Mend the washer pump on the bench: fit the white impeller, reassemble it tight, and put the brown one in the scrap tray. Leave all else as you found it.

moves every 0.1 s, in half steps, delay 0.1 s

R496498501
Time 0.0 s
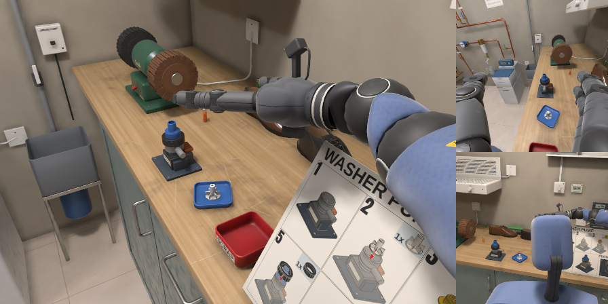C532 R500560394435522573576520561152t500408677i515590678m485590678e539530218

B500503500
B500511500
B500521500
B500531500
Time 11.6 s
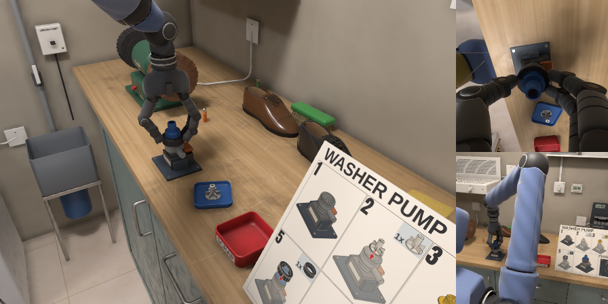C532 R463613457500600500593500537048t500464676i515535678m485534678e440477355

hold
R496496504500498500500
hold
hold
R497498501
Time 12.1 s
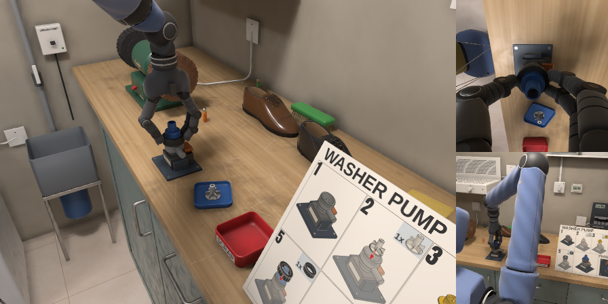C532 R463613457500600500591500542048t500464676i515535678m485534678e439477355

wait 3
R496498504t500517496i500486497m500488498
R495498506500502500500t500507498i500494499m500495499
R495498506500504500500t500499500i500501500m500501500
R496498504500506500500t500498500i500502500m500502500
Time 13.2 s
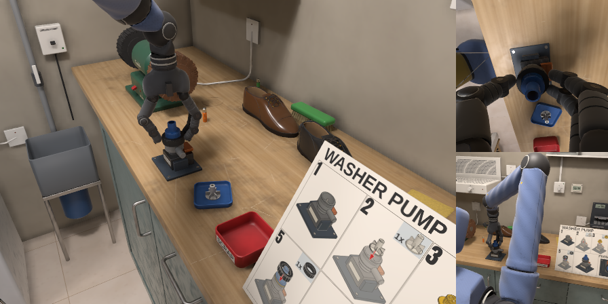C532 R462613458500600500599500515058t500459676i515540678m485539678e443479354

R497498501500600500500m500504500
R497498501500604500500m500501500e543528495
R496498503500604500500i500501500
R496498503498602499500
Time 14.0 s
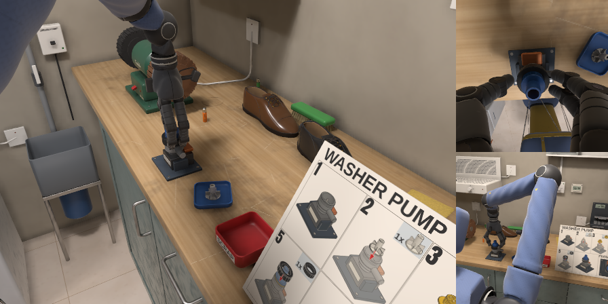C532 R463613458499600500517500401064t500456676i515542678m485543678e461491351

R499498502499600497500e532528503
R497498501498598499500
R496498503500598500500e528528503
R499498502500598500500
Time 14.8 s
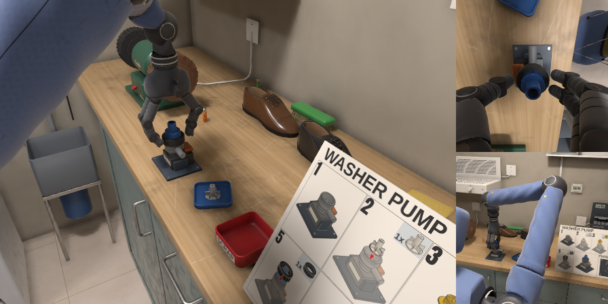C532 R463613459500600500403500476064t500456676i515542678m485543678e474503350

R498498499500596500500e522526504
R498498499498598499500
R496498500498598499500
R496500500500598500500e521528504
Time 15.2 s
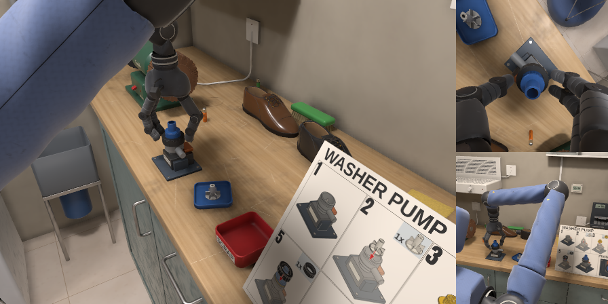C532 R463613458500600500412500547064t500456676i515542678m485543678e479508351

R497498501500598500500
R497496501501598498500
R496498500500596500500e516524504
R496500500500592500500
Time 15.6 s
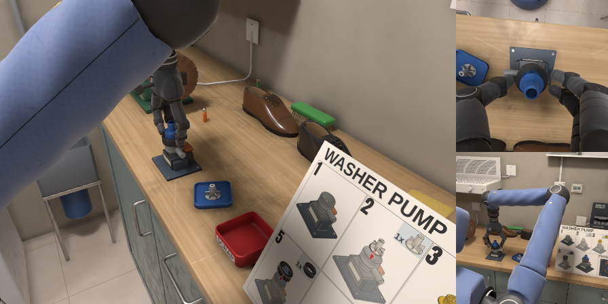C532 R463613458500600500467500594064t500456676i515542678m485543678e482513351

R497498501500588500500e503506504
R497498501500586500500e493490501
R496496500500584500500
R496498500500580500500e496494500
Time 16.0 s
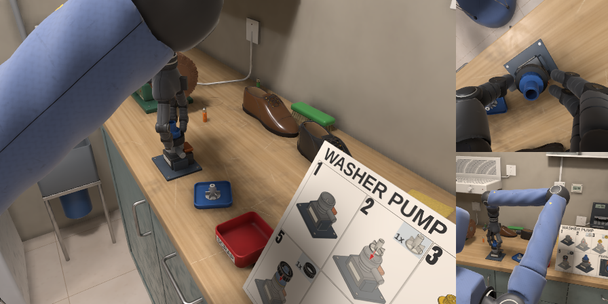C532 R463613458500600500531500595064t500456676i515542678m485543678e482513351

R498500499500570500500e474466498
R496496500500550500500e468460497
hold
R497498501500504500500
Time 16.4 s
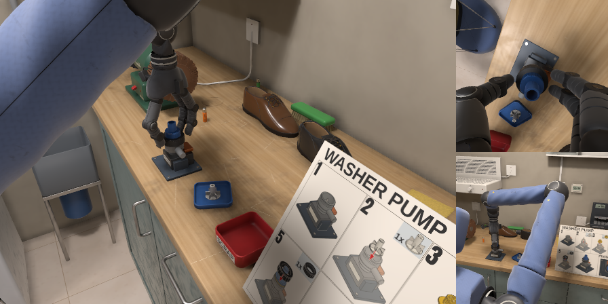C532 R462613458500600500564500577064t500456676i515542678m485543678e477507351

hold
hold
hold
hold
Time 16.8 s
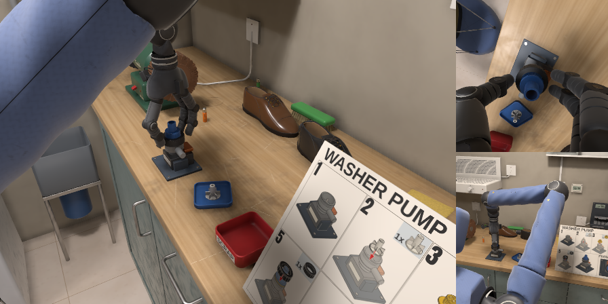C532 R463613458500600500564500577064t500456676i515542678m485543678e477507351

R496498498
hold
hold
hold
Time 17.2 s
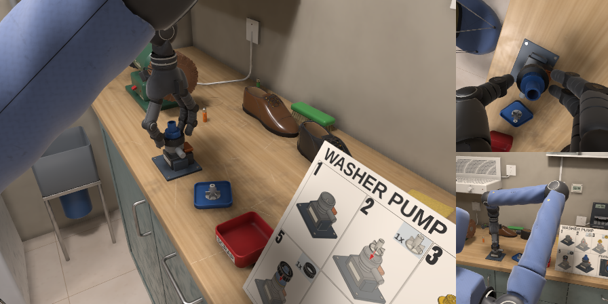C532 R463613458500600500564500577064t500456676i515542678m485543678e478507350

Rt500508500i500492500m500492500
Rt500502500i500498500m500498500
Rt500510498i500492499m500492499
Rt500505500i500495500m500495500
Rt500500501
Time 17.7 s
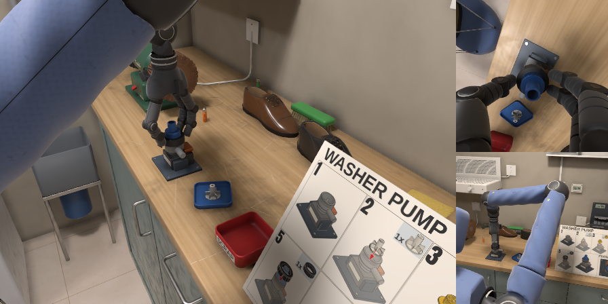C532 R463613458500600500564500577051t500463676i515536678m485537678e478507350

R497496501t500503500i500497500
Rt500514497i500490498m500491498
Rt500523493i500484496m500484496
R497498501500494500500t500524492i500482495m500482495
R497496501501480498500t500524492i500481495m500481495
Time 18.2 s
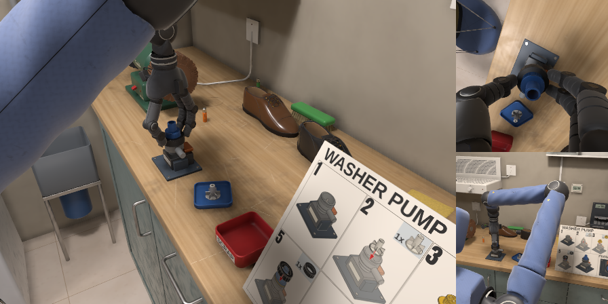C532 R463613458500600500563500577049t500464676i515535678m485535678e478507350

R497496501501454498500t500523493e491486500
R497496501500424500500t500522494i500482496m500483496
R497496501500408500500e480478499
R499496502500402500500t500521494i500483496
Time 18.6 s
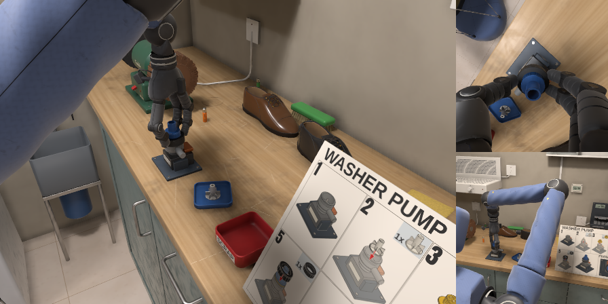C532 R463613458500600500526500597048t500464676i515535678m485535678e474503350

R497496501500402500500m500484496e476474499
R497496501500402500500
R499496502500400500500e475474501
R499496502500400500500
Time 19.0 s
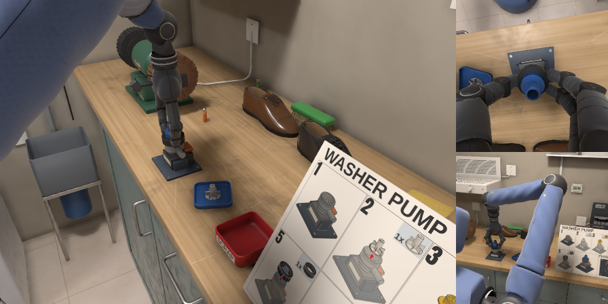C532 R463613458500600500454500589048t500464676i515535678m485535678e468497350

R496496503500402500500t500520494i500484496e473476500
R496496503502402501500
R496496503502402501500m500485496e472474502
R496496503500402500500
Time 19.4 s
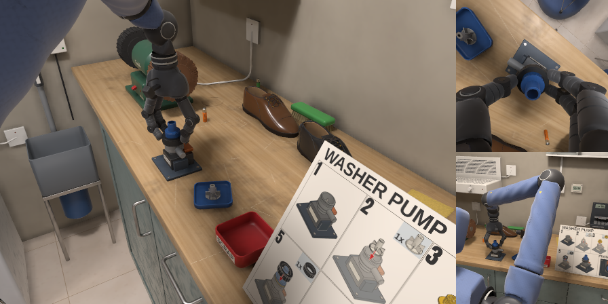C532 R463613458500600500406500534048t500464676i515535678m485535678e462491350

R496496503500402500500
R496496503500400500500e466476505
R496496503500398500500
R495496502500396500500e462476508
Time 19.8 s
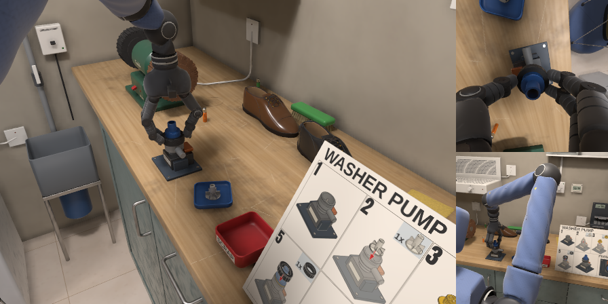C532 R463613458501600500408500460048t500464676i515535678m485535678e454485352

R495496502501396503500
R495496502499396502500e462478510
R495496502500396500500
R495496502500396500500e457476514
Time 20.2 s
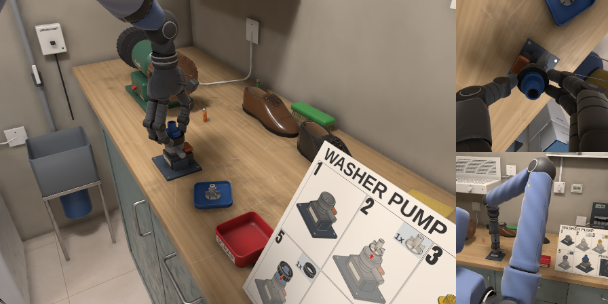C532 R463613458500600500463500407048t500464676i515535678m485535678e444480354

R495496502500398500500
R495496502500398500500e456480516
R496496500499396502500
R496496500499396502500
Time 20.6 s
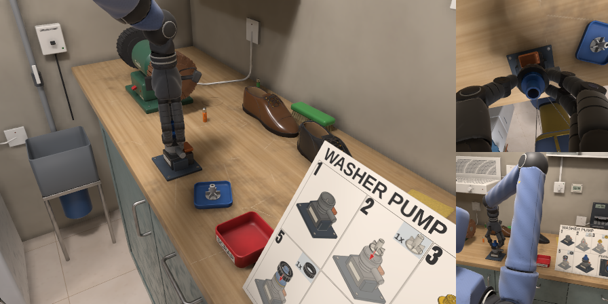C532 R463612458500600500539500408048t500464676i515535678m485535678e434475357

R496496500500396500500e454484520
R496496500500398500500
R496496500500398500500
R496496500500398500500e454488524
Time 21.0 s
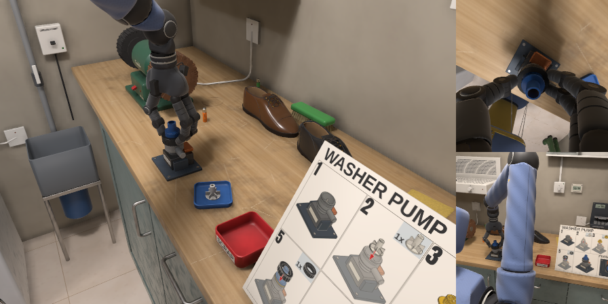C532 R463612458500600500593500462048t500465676i515535678m485535678e424471360

R496496498500402500500
R496496500500414500500e489500508
R497496501500430500500e530508488
R498496499500458500500t500520494i500482495m500483496e535510488
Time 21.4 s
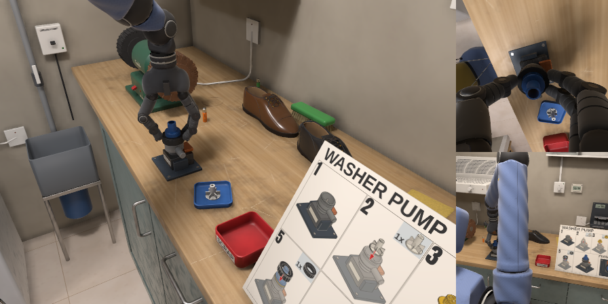C532 R462612458500600500595500530048t500465676i515535678m485535678e421470361

R497498501500484500500
hold
hold
Rt500513497i500489498m500490498e513504497
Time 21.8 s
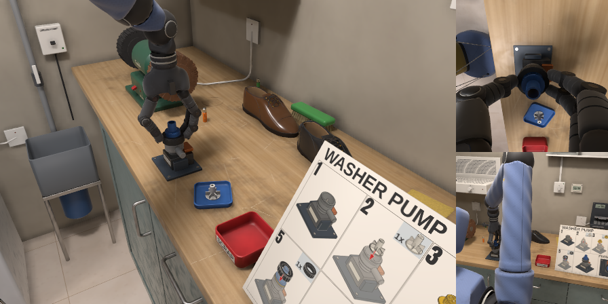C532 R462612458500600500591500542048t500465676i515535678m485535678e423471361

R497496501500502500500t500502500i500498500m500498500e521508495
R497496501500504500500t500499500i500501500m500501500e526508493
R497498501500508500500t500498500i500502500m500502500e529510492
R497498501501518498500t500497500i500503500m500503500e539514488
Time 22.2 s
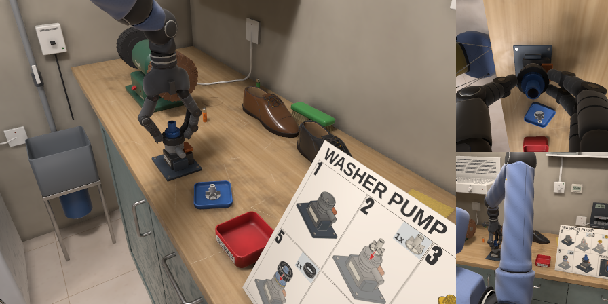C532 R463612458500600500591500540052t500463676i515537678m485537678e427472359

R495498502499532497500t500495500i500506500m500506500e560522483
R497498501498560499500t500495500e604546471
R499500502500588500500t500496500m500503500e610556472
R500500500500602500500
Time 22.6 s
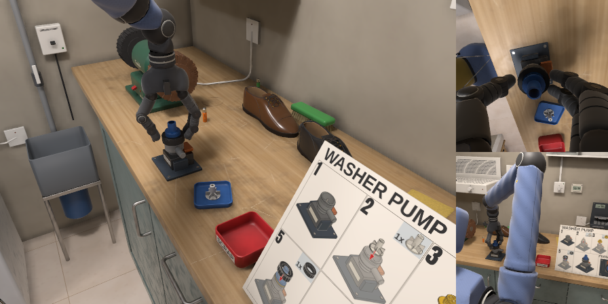C532 R462612458500600500600500507062t500458676i515542678m485542678e445480353

R496496503498604499500
R494496504498602499500
R496498504500602500500
R499500502500602500500e541530498
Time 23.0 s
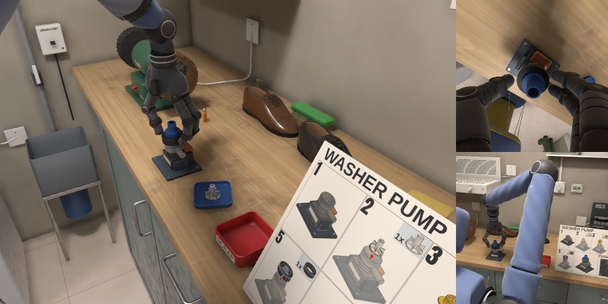C532 R462612458500600500575500434063t500457676i515543678m485542678e456486351

R500500500498602499500
R497498501498604499500
R497498501501604498500
R499498502501600498500e531528500
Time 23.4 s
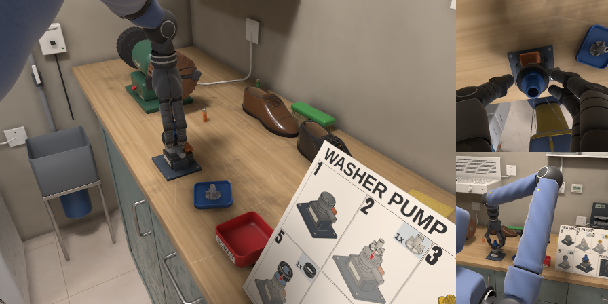C532 R463612458500600500507500400063t500456676i515543678m485542678e464493350

R497498501500598500500
R497498501498598499500
R497498501498598499500e527528504
R497498501500594500500e514514503
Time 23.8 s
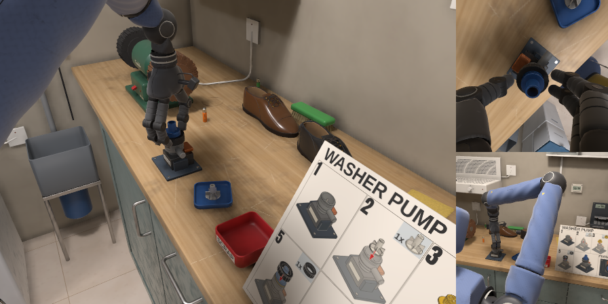C532 R463612458500600500437500422063t500456676i515543678m485542678e470498350

R498498499500588500500
R498498499500588500500e517520502
R497498501500592500500
R497498501500596500500
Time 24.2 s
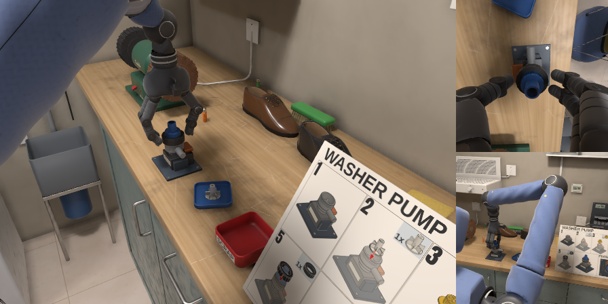C532 R463612458500600500402500480063t500456676i515543678m485542678e473502350

R498498499500598500500e525528504
R498498499498598499500
R496498500498598499500
R496500500500598500500e521526504
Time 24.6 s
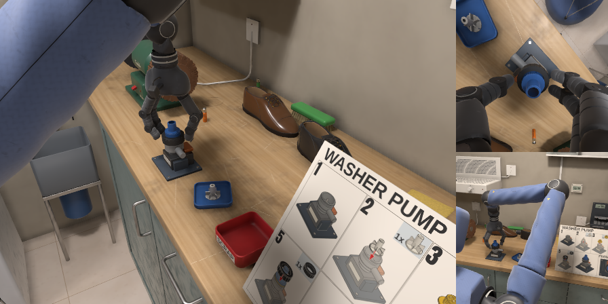C532 R463612458500600500414500551063t500456676i515543678m485542678e478508350

R496498500500598500500
R496498500500598500500
R496498500500598500500e518526504
R496498500500596500500
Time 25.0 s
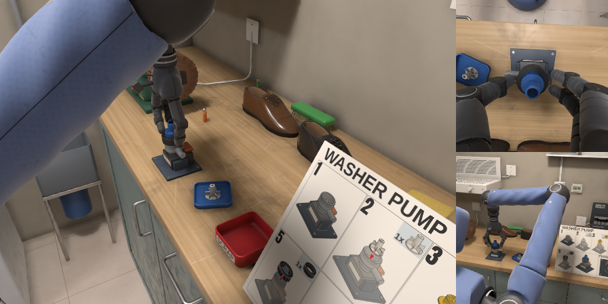C532 R463612458500600500471500596063t500456676i515543678m485542678e482513351

R495496502500592500500e499500502
R497498501500588500500e490488502
R496498500501582498500e485482499
R497498501500570500500e472466497
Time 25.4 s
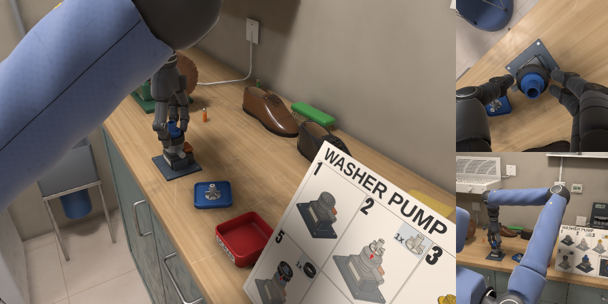C532 R463612458500600500539500592063t500456676i515543678m485542678e481511350

R497498501500550500500e470462498
hold
hold
R499498502500500500500
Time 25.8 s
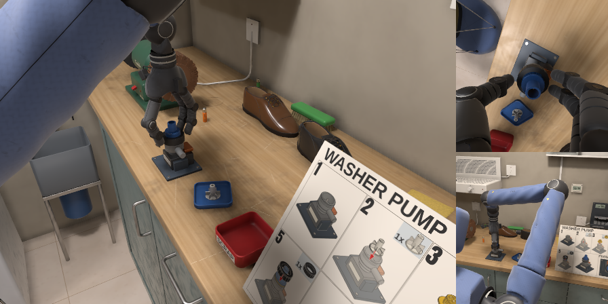C532 R462612458500600500564500577063t500456676i515543678m485542678e476506350

R497498501
hold
Rt500508500i500491500m500492500
Rt500503500i500498500m500498500
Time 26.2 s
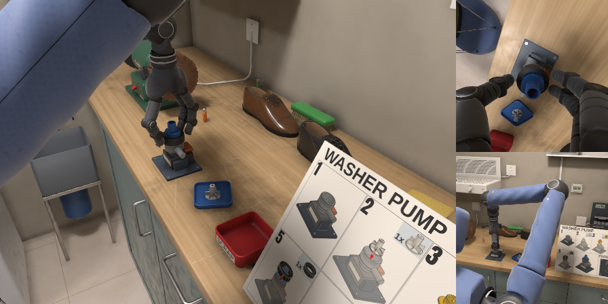C532 R463612458500600500564500577063t500457676i515542678m485542678e476506350

Rt500510498i500492498m500492498
Rt500505500i500494500m500495500
Rt500499500i500495500
Rt500505500i500497500m500496500
Rt500515496i500490497m500489497
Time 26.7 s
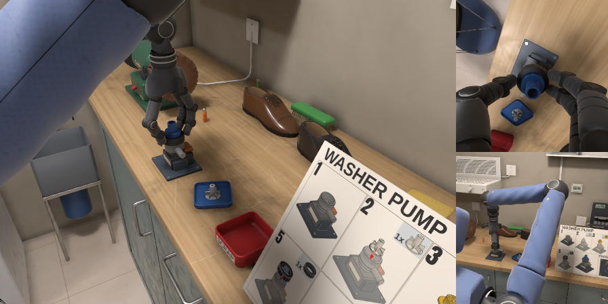C532 R463612458500600500564500577050t500463676i515535678m485536678e476506350

Rt500525492i500483495m500483495
R497498501500492500500i500483495m500483495
R496496500500478500500t500524492i500482495m500481495
R496494500500454500500t500524493e490488497
R497494501500426500500
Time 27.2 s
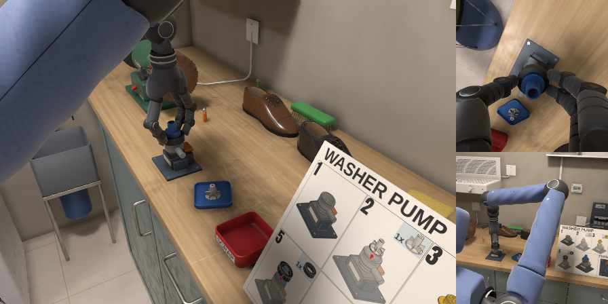C532 R463612458500600500549500587048t500465676i515535678m485535678e475504350

R498494499500406500500e479476496
R498494499500400500500
R497496501500400500500e477474497
R498496499500400500500
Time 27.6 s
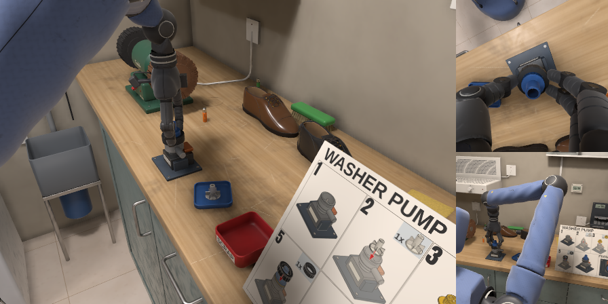C532 R463612458500600500479500598048t500465676i515535678m485535678e470499350

R497494501500402500500t500523494i500483496m500482496e474474498
R497494501500402500500
R497496501500400500500e472474502
R499496502502400501500
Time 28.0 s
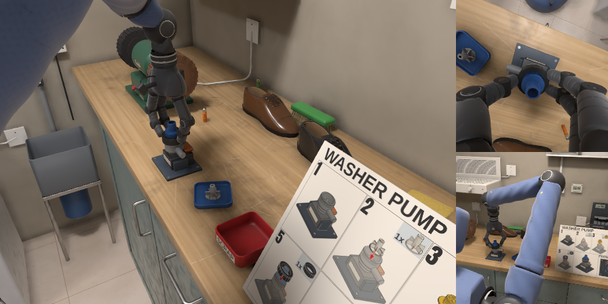C532 R463612458500600500418501557048t500465676i515535678m485535678e464493350

R497496501502400501500t500521494i500484496m500483496e470474503
R497496501500400500500i500485496m500484496
R496496503500400500500t500520494
R496496503500402500500m500485496e467478508
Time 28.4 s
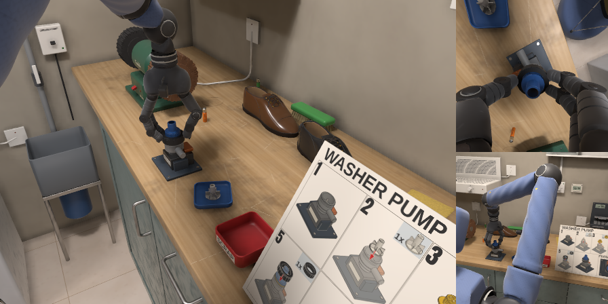C532 R463612458500600500401500485048t500464676i515535678m485535678e457487351

R496496503500402500500t500519494
R496496503500398500500e461476512
R496496503499396502500
R496496503499396502500e460478513
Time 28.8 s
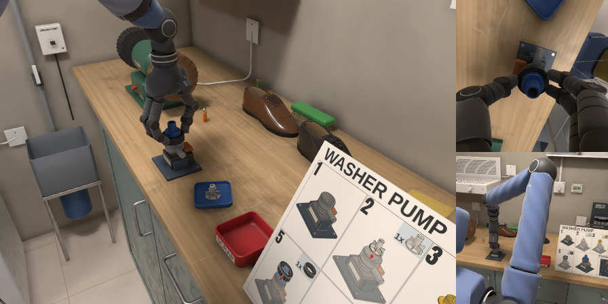C532 R463612458500600500439500421048t500464676i515535678m485535678e447481353

R496496503500396500500
R495496502500396500500t500520494m500484496
R495496502500396500500e455480518
R495496502500396500500
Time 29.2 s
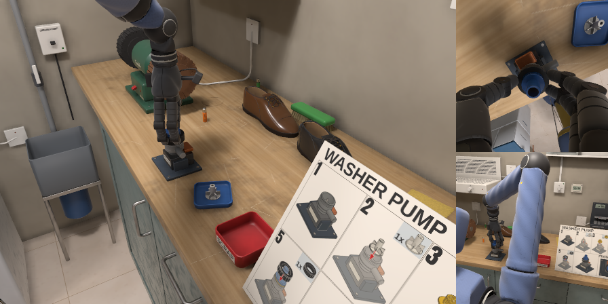C532 R463612458500600500513500401048t500465676i515535678m485536678e437476355

R495496502500396500500
R495496502500396500500e454484522
R496496500500396500500
R496496500500396500500
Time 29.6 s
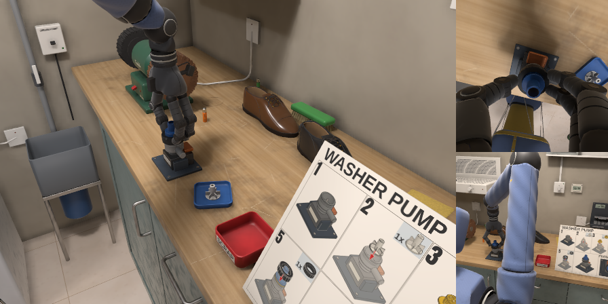C532 R463611458500600500579500439048t500465676i515535678m485536678e427472359

R496496500500396500500
R496496500500410500500e483496512
R496496500500428500500e521506495
R497494501500456500500t500520494i500483496m500482496e536510487
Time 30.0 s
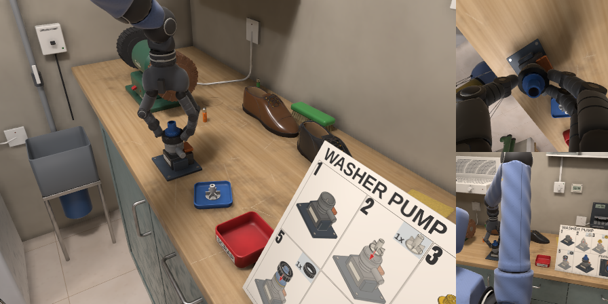C532 R462611458500600500600500502048t500465676i515535678m485536678e423471360

R497492501e529508487
R496492500e519506494
hold
hold
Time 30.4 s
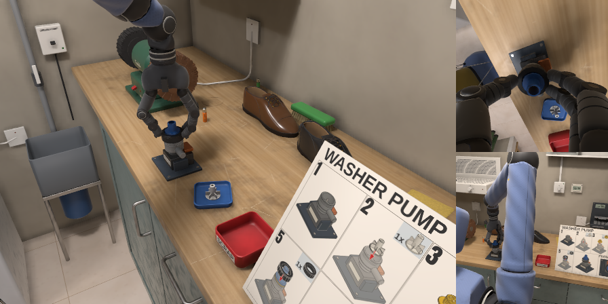C532 R462610458500600500600500509048t500465676i515535678m485536678e426471358

hold
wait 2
R500498500
hold
hold
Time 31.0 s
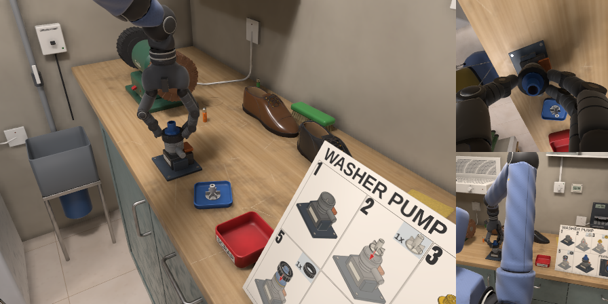C532 R463610458500600500600500509048t500465676i515535678m485536678e427471358

hold
R497486501e506502496
R497474501e513502488
R497462501e518502482
R498454504e521504479
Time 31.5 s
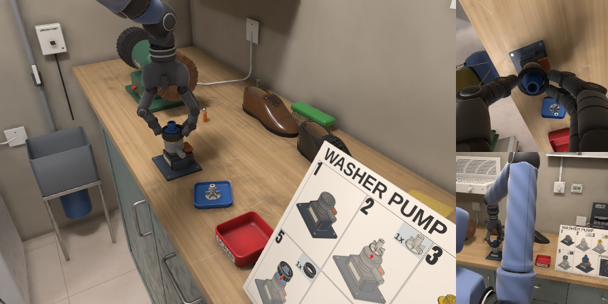C532 R463607458500600500600500509048t500465676i515535678m485536678e428471355

R499440515500498500500e522506487
R502434532498494499500e521512504
R506456563498490499500e511520546
R510490592498488499500e499528582
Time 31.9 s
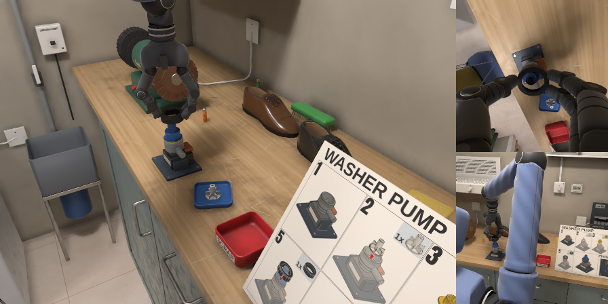C532 R463594463500600501599500512048t500465676i515535678m485536678e432473356

R513508605498486499500e493532599
R512512602500484500500
R510526592501486498500
R510544579501488498500
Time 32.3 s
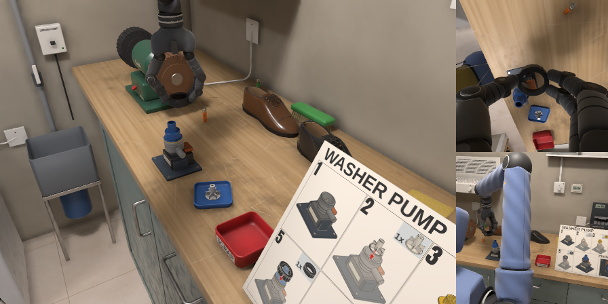C532 R466596484499600499597501523048t500465676i515535678m485536678e430481376

R507570557503492499500
R504588533503496499500
R500596513
R496594503
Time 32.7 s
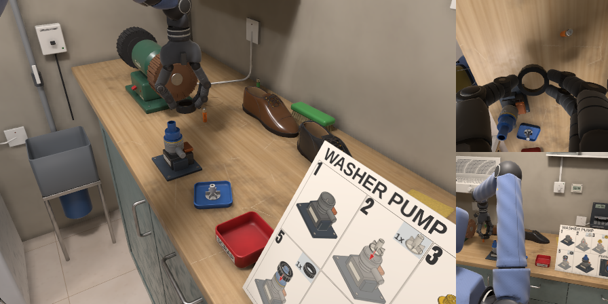C532 R468612495500600499596501527048t500465676i515535678m485536678e435490388

R496578498
R496560498
R496542498
R498528499
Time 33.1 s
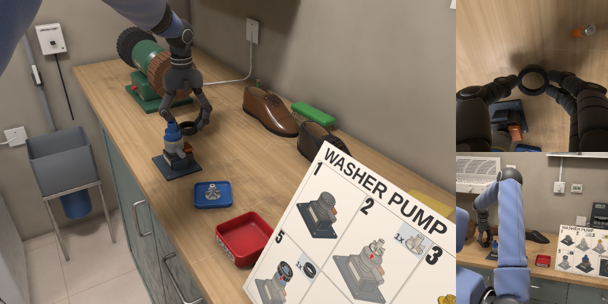C532 R468629495500600499596500527048t500465676i515535678m485536678e440495391

R498512499
hold
hold
hold
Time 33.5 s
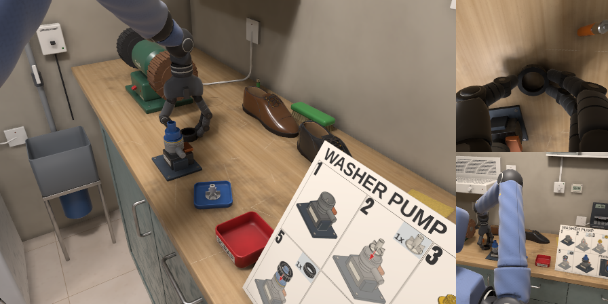C532 R468631495500600500596500527048t500465676i515535678m485536678e440496391

Rt500516496i500487497m500486497
Rt500510500i500494501m500493500
Rt500486507i500513505m500512505
Rt500459505i500533505m500533505
Rt500448499i500549499m500543502
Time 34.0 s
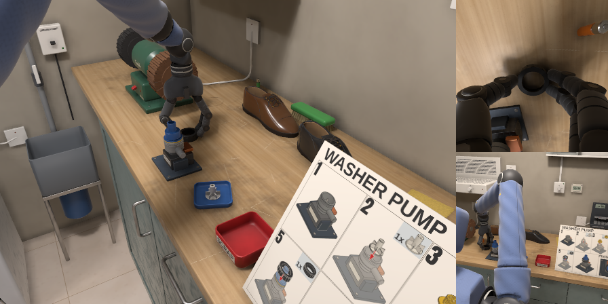C532 R468631495500600500596500527060t500458681i515541681m485541681e440496391

Rt500459494m500538496
Ri500521496
Rt500492498i500511497m500514496
Rt500499500
